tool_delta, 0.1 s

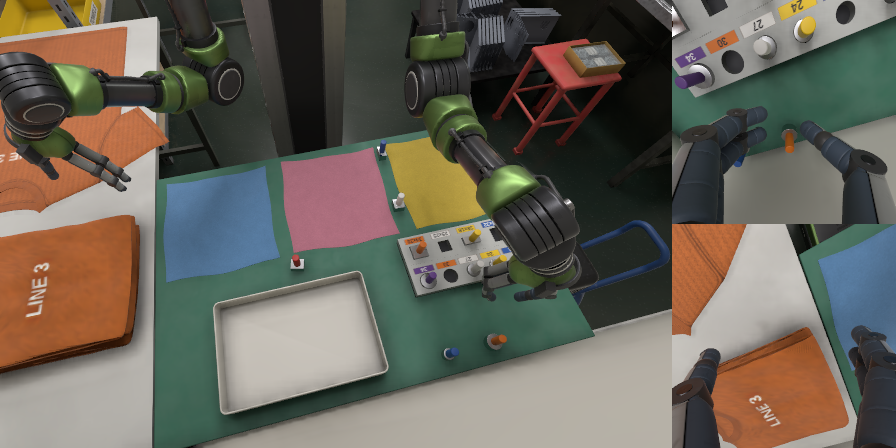R -503 559 395, 0 100 0, 99 0 -12, 126, tips 0 -75 146, 12 74 147, -12 74 147. L 314 600 170, -2 100 -5, 98 1 -22, 32, tips 0 25 145, 12 -25 146, -12 -25 146. Base. Camera 707, 0 89 46, 100 0 0

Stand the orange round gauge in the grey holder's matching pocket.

R500500500500500500500 L455511504497495493501t500500500i500500500m500500500 B500500500
